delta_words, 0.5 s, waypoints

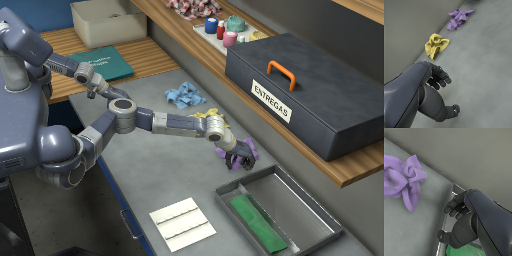R 206 1025 1100, 0 100 0, 93 0 37, 38, tips 15 20 124, 21 73 125, 4 74 125, -13 74 122, -27 76 109. L -255 1024 1384, 9 100 1, -99 9 -11, 48, tips 15 -15 124, 21 -78 125, 4 -79 125, -13 -79 121, -28 -80 109. Base. Camera 1126, 2 62 79, 100 -4 0

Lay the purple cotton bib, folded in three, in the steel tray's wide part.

R left 7 down 45 away 73 cw 3t500500500i500500500m500500500r500500500l500500500 L right 0 close 1t500501500i500500500l500500500 B500500500
